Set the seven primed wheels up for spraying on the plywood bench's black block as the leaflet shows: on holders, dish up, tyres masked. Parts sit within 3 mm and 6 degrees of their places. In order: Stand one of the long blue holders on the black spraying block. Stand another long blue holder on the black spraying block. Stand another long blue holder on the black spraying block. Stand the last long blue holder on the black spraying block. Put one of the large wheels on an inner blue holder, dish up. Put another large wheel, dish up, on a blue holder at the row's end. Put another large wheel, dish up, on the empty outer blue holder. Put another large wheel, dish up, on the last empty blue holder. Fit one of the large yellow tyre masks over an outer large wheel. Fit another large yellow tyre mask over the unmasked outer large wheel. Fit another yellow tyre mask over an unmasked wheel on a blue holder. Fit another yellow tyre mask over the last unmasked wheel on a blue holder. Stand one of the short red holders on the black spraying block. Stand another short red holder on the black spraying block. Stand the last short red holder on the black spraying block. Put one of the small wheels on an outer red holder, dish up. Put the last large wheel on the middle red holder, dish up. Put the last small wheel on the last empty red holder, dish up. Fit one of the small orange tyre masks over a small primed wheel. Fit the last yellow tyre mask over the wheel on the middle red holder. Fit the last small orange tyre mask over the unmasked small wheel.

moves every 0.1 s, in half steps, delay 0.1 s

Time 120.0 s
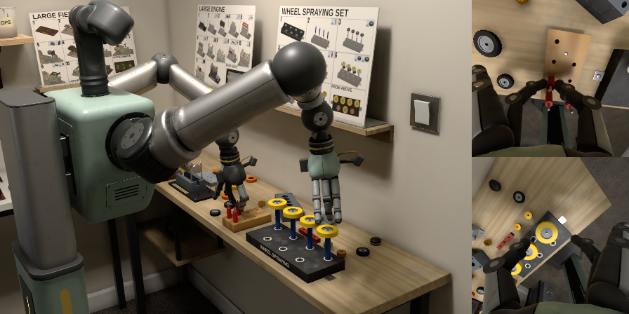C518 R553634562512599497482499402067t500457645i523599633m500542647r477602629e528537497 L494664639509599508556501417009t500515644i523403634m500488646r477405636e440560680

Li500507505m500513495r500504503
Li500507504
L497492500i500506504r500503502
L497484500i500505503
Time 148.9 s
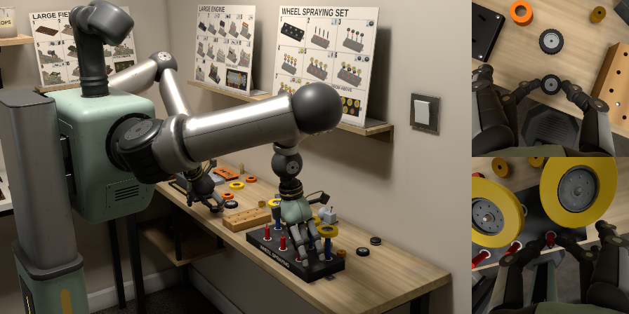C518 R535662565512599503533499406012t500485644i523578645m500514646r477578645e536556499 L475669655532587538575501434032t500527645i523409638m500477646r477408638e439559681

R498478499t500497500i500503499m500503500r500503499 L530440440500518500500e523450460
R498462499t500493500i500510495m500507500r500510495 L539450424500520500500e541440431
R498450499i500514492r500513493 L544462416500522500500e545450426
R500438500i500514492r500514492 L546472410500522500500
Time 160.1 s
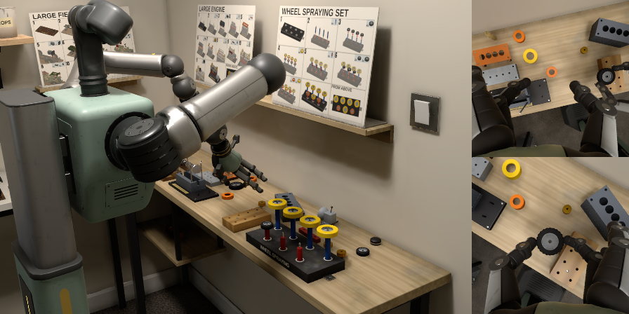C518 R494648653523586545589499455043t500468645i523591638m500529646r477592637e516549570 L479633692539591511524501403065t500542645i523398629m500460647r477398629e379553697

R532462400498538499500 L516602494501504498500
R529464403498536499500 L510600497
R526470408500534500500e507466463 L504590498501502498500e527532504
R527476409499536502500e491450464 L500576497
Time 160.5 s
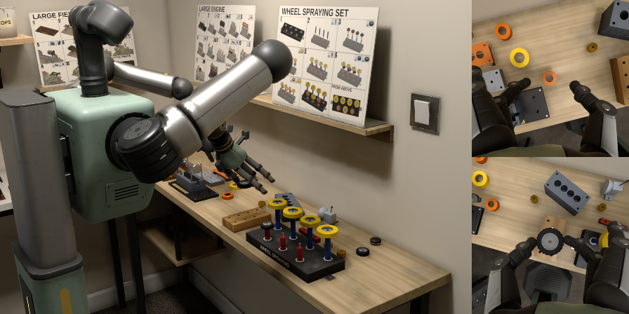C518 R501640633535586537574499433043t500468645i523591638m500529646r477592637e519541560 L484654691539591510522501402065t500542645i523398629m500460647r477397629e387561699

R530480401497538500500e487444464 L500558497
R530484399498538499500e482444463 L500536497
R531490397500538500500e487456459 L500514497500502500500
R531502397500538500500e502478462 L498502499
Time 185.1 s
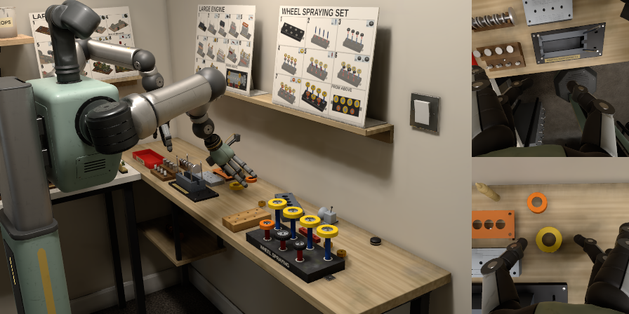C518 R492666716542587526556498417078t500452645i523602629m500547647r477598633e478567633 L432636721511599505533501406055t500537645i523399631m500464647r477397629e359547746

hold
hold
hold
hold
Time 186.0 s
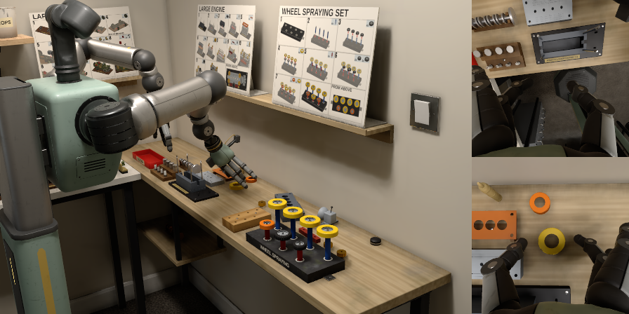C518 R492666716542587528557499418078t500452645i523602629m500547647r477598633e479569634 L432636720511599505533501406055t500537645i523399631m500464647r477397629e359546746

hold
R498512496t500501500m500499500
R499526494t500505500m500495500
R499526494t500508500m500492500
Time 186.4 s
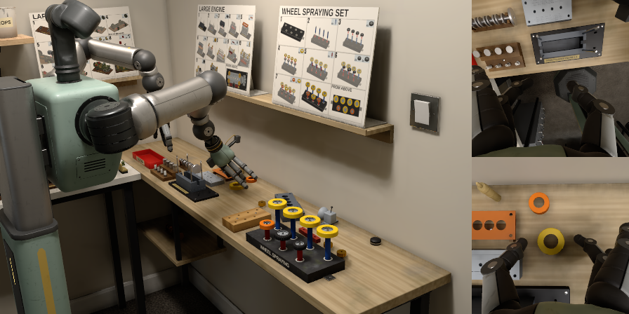C518 R492667716542587528557499418078t500452645i523602629m500547647r477598633e479569634 L432636720511599505533501406055t500537645i523399631m500464647r477397629e359546746

R501520496t500511500m500489500
R500514497t500509500m500488500
R500508497t500510500m500488500
Rt500509500m500495500
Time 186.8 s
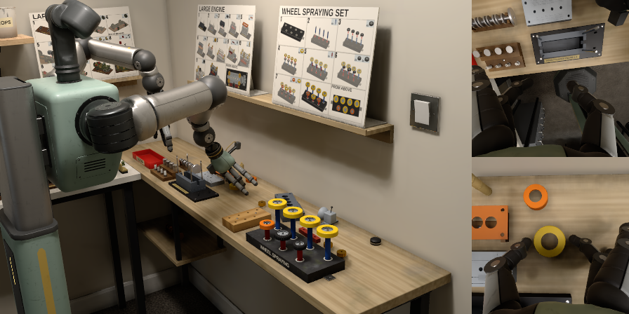C518 R492673716542587528557499418059t500460645i523602629m500537647r477598633e479573634 L432636720511599505533501406055t500537645i523399631m500464647r477397629e359546746

Rt500505500m500495500
Rt500501499m500497499
Rt500502499i500497503m500493498r500503498
Ri500495504r500501499
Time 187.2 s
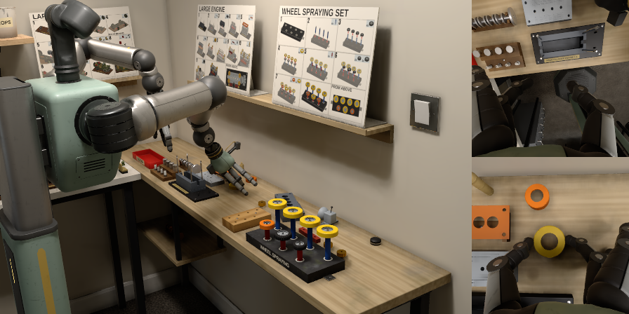C518 R492673716542586528557500418051t500463645i523602629m500531647r477598633e479573634 L432636720511599505533501406055t500537645i523399631m500464647r477397629e359546746

R501494496t500504500i500494505m500495499r500499500
R500486493i500494505r500498502
R503478482498502499500t500505500i500494505r500495504
R505472465500504500500r500494504
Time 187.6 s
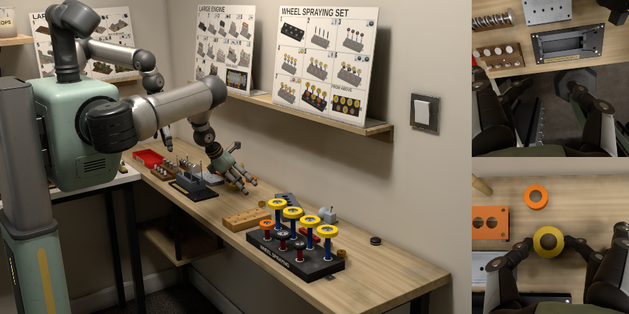C518 R492672716542587528557499418050t500462645i523598633m500530646r477597633e479572634 L432636720511599505533501406055t500537645i523399631m500464647r477397629e359546746

R513466436500506500500i500498502r500497502
R520460413500506500500r500498501
R523458401500508500500i500502498r500499501
R523458399500508500500
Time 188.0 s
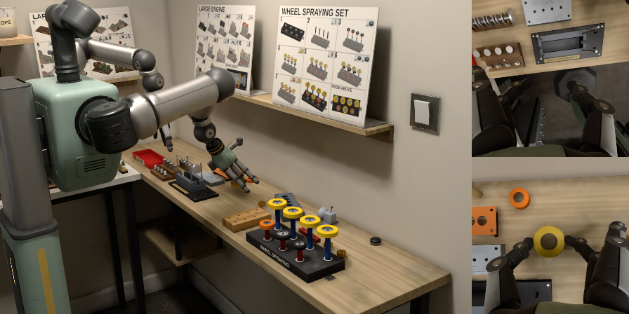C518 R495665704543586526554499416049t500463645i523594637m500530646r477593637e487565625 L432636720511599505533501406055t500537645i523399631m500464647r477397629e359546746

R522460400500508500500
R522462400499508502500
R522464400497510500500
R523462399498510499500e524464424
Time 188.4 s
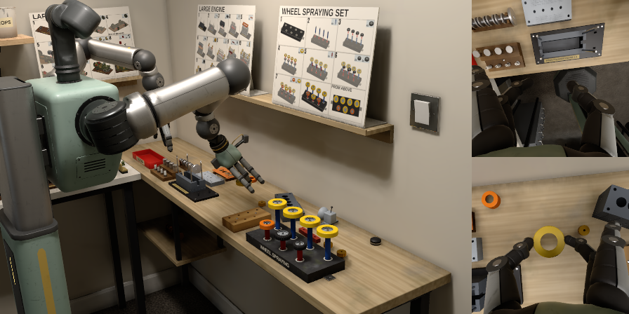C518 R500657683544586524549500413049t500463645i523591639m500530646r477592638e496557609 L432636720511599505533501406055t500537645i523399631m500464647r477397629e359546746

R523462399500508500500e522464417
R523464399499508502500
R522464400499508502500
R522464400498508499500
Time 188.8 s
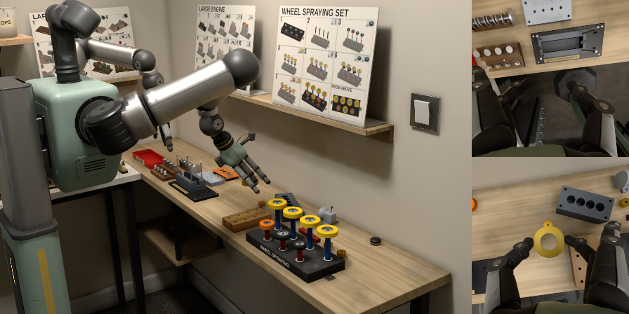C518 R505649661546586521543499410049t500463645i523591639m500530646r477591638e502549590 L432635720511599505533501406055t500537645i523399631m500464647r477397629e359546746

R520466402498508499500
R520470406499508502500
R521470405499510502500e495488399
R522468400500510500500
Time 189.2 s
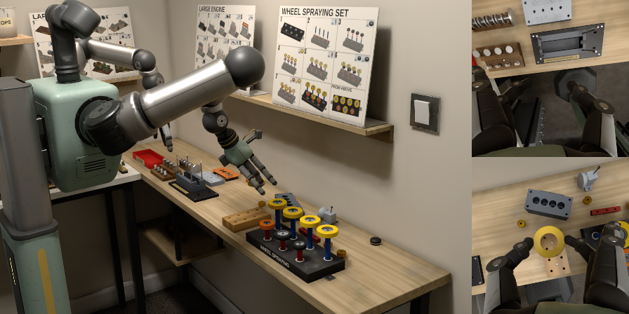C518 R510642640547587518538499407049t500463645i523591639m500530646r477591638e504546569 L432636720511599505533501406055t500537645i523399631m500464647r477397629e359547746

R520470399500508500500
R520476399498508499500
R523480399498508499500
R523486399497508500500e466536385
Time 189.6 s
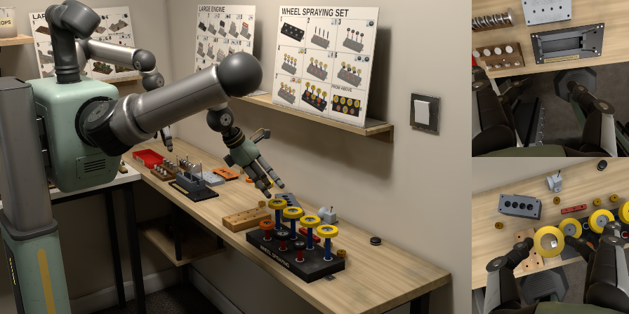C518 R515636618548586516532499405049t500463645i523590639m500530646r477591638e500547543 L432636720511599505533501406055t500537645i523399631m500464647r477397629e359547746

R521494397499510502500e459548385
R521502397500510500500e452564391
R522518400498508499500
R517536409498508499500
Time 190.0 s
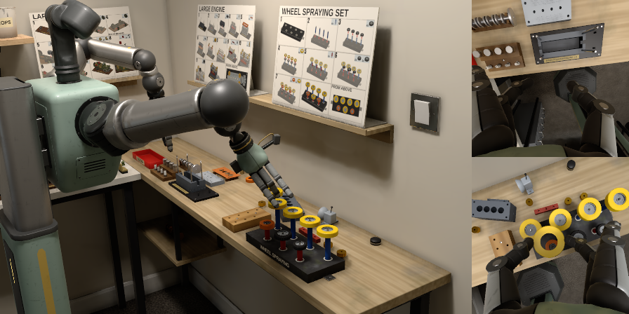C518 R520634596548587512526499403049t500463645i523590639m500530646r477591638e491558517 L432635720511599505533501406055t500537645i523399631m500464647r477397629e359547746

R514554429
R507564451500506500500
R503556475
R500544490
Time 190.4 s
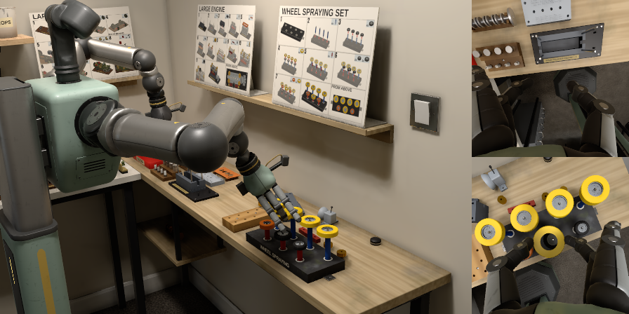C518 R524645581549587510521499402049t500463645i523590639m500530646r477591638e481575503 L433635720511599505533501406055t500537645i523399631m500464647r477397629e359547746

R500522497
R498506499
R497498500
hold
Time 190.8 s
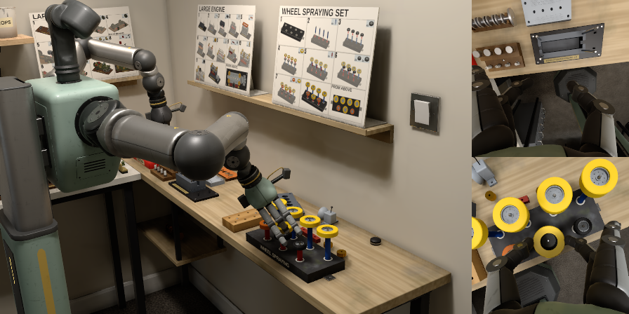C518 R524651579549587510521499402049t500463645i523590639m500530646r477591638e480577501 L433636720511599505533501406055t500537645i523399631m500464647r477397629e359547746

hold
hold
R496498502
R498498503
hold
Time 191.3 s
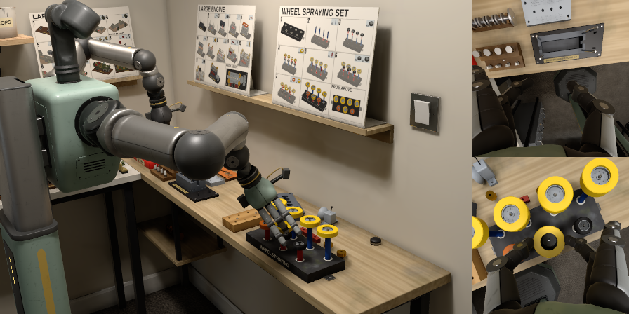C518 R524652579549587510520499402049t500463645i523590639m500530646r477591638e480577502 L433636720511599505533501406055t500537645i523399631m500464647r477397629e359547746

hold
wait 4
R498502499
R498506499
R498510499
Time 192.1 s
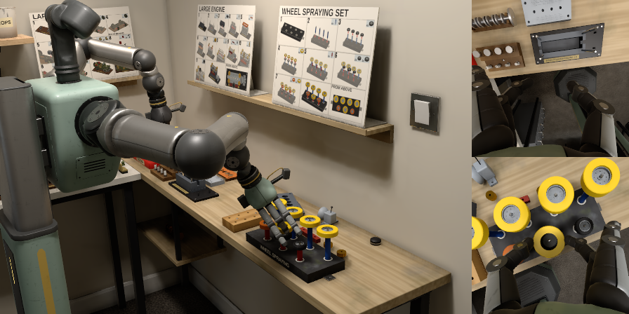C518 R524652580549587510521499402049t500463645i523590639m500530646r477591638e480577502 L433636720511599505533501406055t500537645i523399631m500464647r477397629e359547746

R497510500
R497508500
R498510499
R498514499
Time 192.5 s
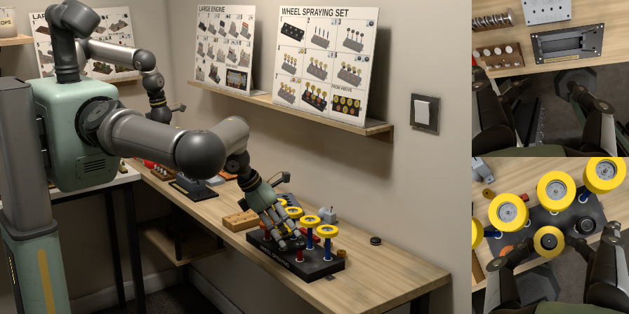C518 R524654580549587510521499402049t500463645i523590639m500530646r477591638e480577502 L433636720511599505533501406055t500537645i523399631m500464647r477397629e359547746

R497514500
R497508500
hold
hold
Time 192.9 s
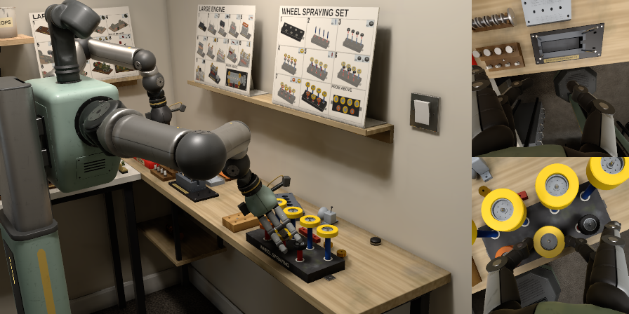C518 R524657580549587510521499402050t500463645i523590639m500530646r477591638e480577502 L433636720511599505533501406055t500537645i523399631m500464647r477397629e359547746

R498498499t500502500i500503498m500497500
R498496499t500499500i500501500m500499500
Rm500501500
R498496499t500499500
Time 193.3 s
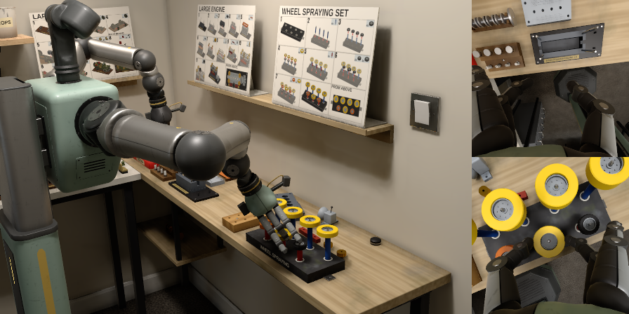C518 R524657580549587510521499402051t500463645i523591639m500531647r477591638e480578502 L433636720511599505533501406055t500537645i523399631m500464647r477397629e359547746

R498492499t500499500i500499501m500501500
R497486500t500498500i500498502m500502500
R499476502t500495500i500499501m500505500r500501500
R499468502t500493500i500506495m500510500r500506496
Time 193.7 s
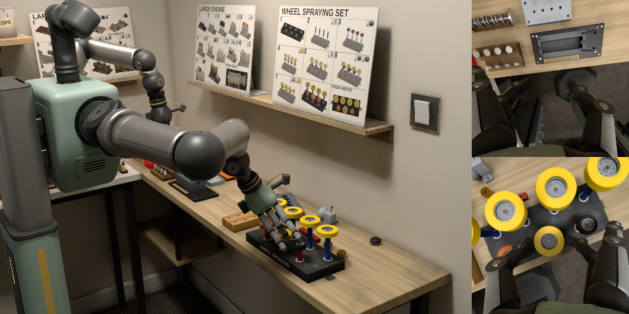C518 R524655580549587510520499402054t500461645i523590639m500533647r477591638e480578502 L433636720511599505533501406055t500537645i523399631m500464647r477397629e359547746

R495454507t500495500i500506496r500508494
R488440516498498499500i500511491r500507494
R480436542500496497500t500499500i500509493r500505495
R473446566501494498500i500508493r500504496
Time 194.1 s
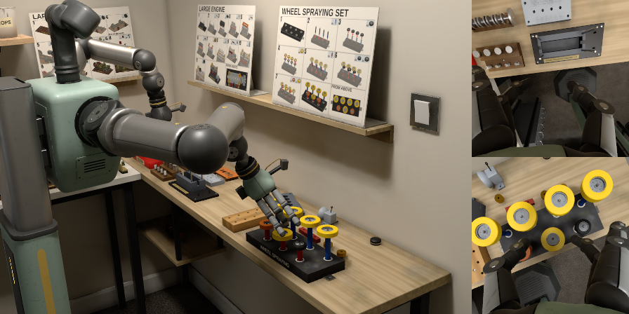C518 R523644582549586510522499402067t500456645i523596635m500541647r477598633e482575503 L433635720511599505533501406055t500537645i523399631m500464647r477397629e359547746

R468462583501494498500r500503498
R465478595500494497500r500502498e567410613
R464492599500492497500i500503497r500504496e557408634
R466498601501492498500r500504497e541416639
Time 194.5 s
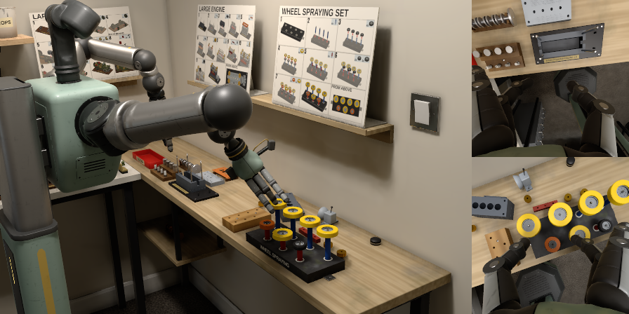C518 R516638601550585513526499404068t500456645i523599632m500542647r477599632e494559522 L433636720511599505533501406055t500537645i523399631m500464647r477397629e359546746

R468506600501492498500e532440642
R467510602501492498500e525460642
R470516601501492498500e516476636
R476516600501492498500e499472629
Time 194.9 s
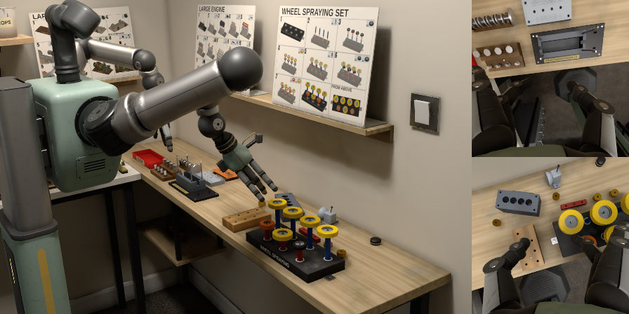C518 R509640623551585515531498405068t500456645i523600632m500542647r477603629e502544553 L432636720511599505533501406055t500537645i523399631m500464647r477397629e359547746

R479518603501492498500e493482625
R481520599501492498500e490500611
R483520593504494498500e492514595
R487520591504494498500e490522586
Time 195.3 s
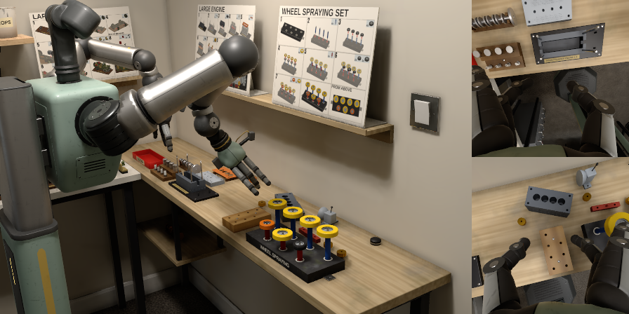C518 R505644645551584518536498407068t500456645i523600632m500542647r477603629e500541580 L432636720511599505533501406055t500537645i523399631m500464647r477397629e359547746

R491520596501492498500e487524584
R494522596501492498500e483526579
R493522600502492497500
R495522601502492497500
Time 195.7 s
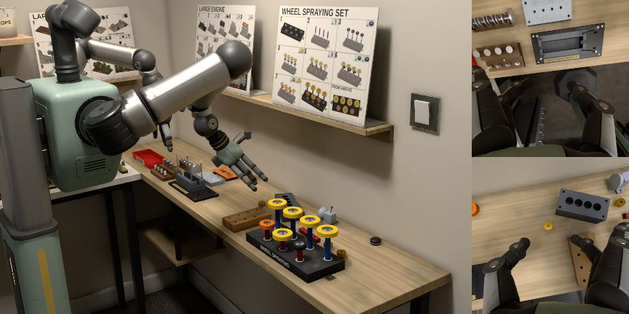C518 R503649667551583521541498409068t500456645i523600632m500542647r477603629e497545599 L432636720511599505533501406055t500537645i523399631m500464647r477397629e359546746

R498522599503494500500e482544563
R501522599503494500500e481550562
R504524598502494497500e472544564
R505522601502492497500e464538565
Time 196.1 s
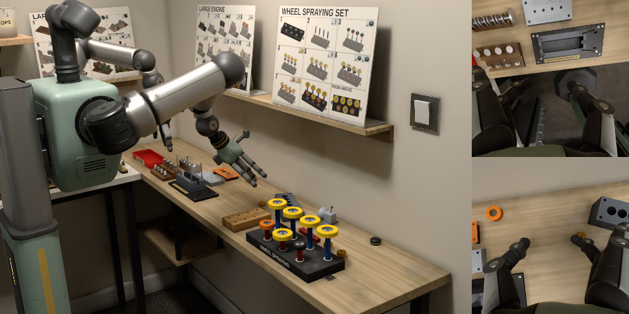C518 R503654690551583524545499411068t500456645i523600632m500542647r477603629e492554614 L432636720511599505533501406055t500537645i523399631m500464647r477397629e359546746

R504522598502492497500
R505522597502494497500
R507524601503494500500
R510522597503492500500e455568554
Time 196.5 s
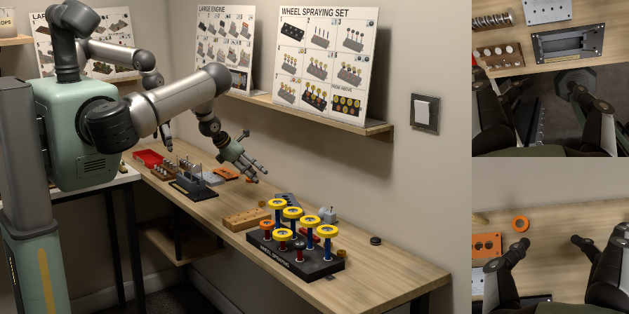C518 R504660712551582527549498413068t500456645i523600632m500542647r477603629e483563629 L432636720511599505533501406055t500537645i523399631m500464647r477397629e359546746

R509522587502494497500e452580547
R508524572502496497500e448578542
R504516542e463550528
R504506512e486524510
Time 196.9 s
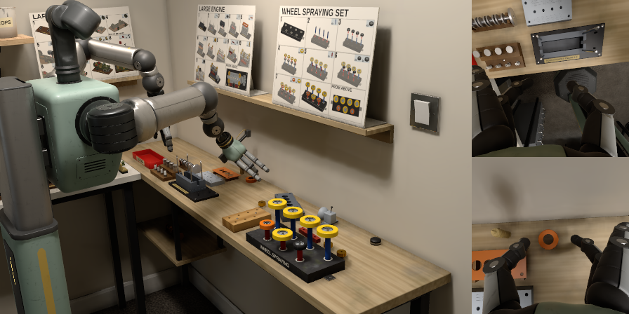C518 R505665729550581529552498415068t500456645i523600632m500542647r477603629e472578640 L432636720511599505533501406055t500537645i523399631m500464647r477397629e359547746

Re496510502
R501500496
hold
hold
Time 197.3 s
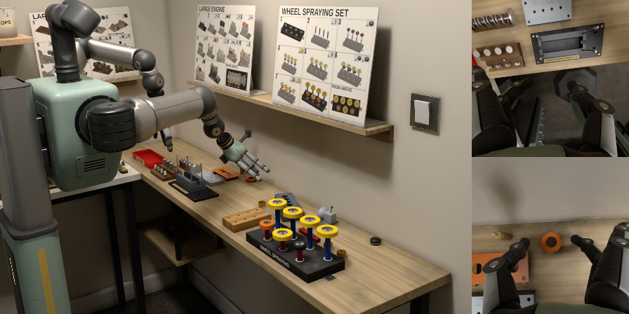C518 R506666731551581530552499415068t500456645i523600632m500542647r477603629e470580641 L432636720511599505533501406055t500537645i523399631m500464647r477397629e359546746

hold
hold
R500496493
hold
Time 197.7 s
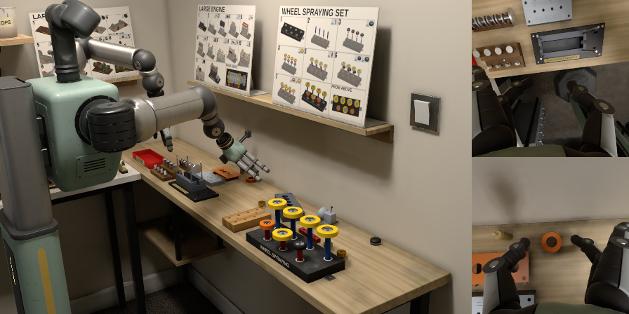C518 R506666731551581530552499415068t500456645i523600632m500542647r477603629e470580641 L432636720511599505533501406055t500537645i523399631m500464647r477397629e359546746

hold
hold
R499514494t500503500i500503497m500497500
R500528493t500507500m500493500
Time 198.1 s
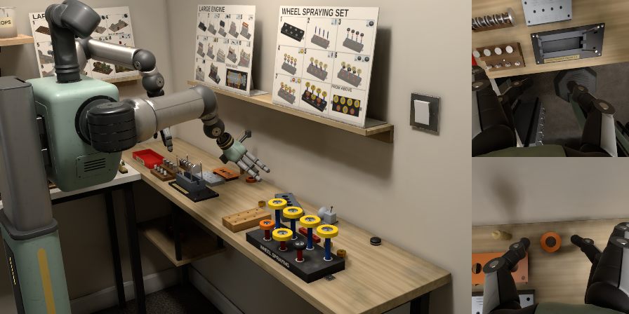C518 R506666731551581530552499415068t500456645i523600632m500542647r477603629e471580640 L432636720511599505533501406055t500537645i523399631m500464647r477397629e359546746

R502530494t500510500m500490500e500530497
R501522496t500512500m500488500e500530497
R499514494t500512500i500503497m500488500
R498508496t500512500m500489500
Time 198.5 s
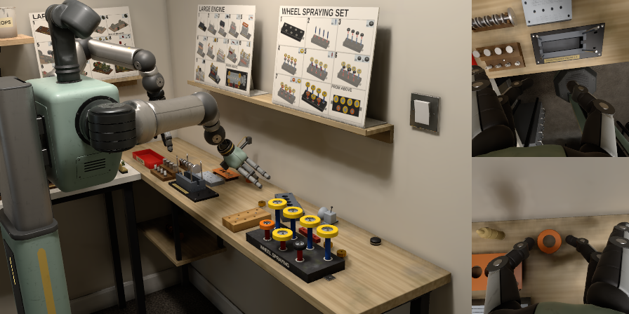C518 R506673731551581530552499415048t500466645i523600632m500531647r477603629e471585640 L432636720511599505533501406055t500537645i523399631m500464647r477397629e359546746

Rt500504499i500502498m500495499r500498502
Rt500504499i500500499m500495499r500495504
Rt500505498i500499501m500494498r500494505
Rt500506499i500499501m500494499
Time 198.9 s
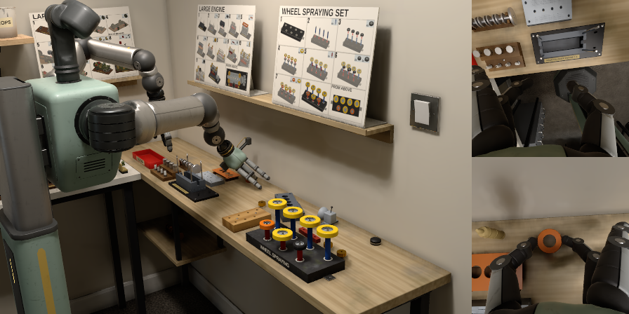C518 R506673731551581531552499415039t500470645i523597634m500526647r477600632e471586640 L432636720511599505533501406055t500537645i523399631m500464647r477397629e359546746

Rr500495504
R502494494r500495504
R502484494i500499500
R501468496
R498454489
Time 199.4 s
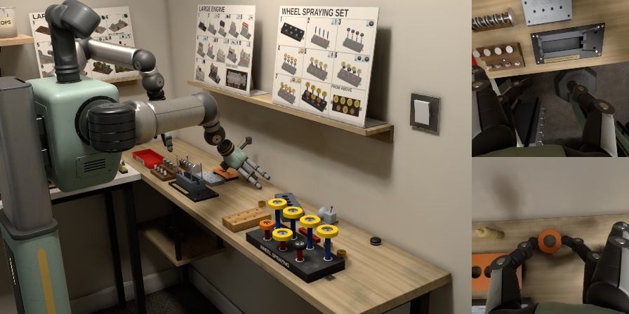C518 R506672730551581530552499415037t500471645i523597634m500526647r477594636e471585640 L432636720511599505533501406055t500537645i523399631m500464647r477397629e359546746

R499440467499504502500t500504499i500496503
R500428444499508502500
R500424424499510502500
R500428414499510502500
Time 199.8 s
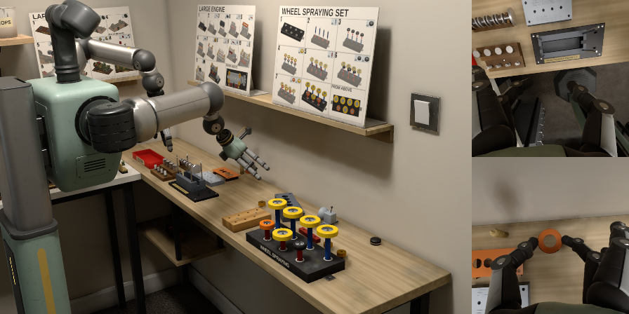C518 R506660724551581529550499413037t500471645i523593637m500526647r477593637e478576635 L432636720511599505533501406055t500537645i523399631m500464647r477397629e359546746

R502432406499512502500e545442446
R503440402499512502500e534426445
R503450395499510502500e524410441
R506462391499508502500e514406439
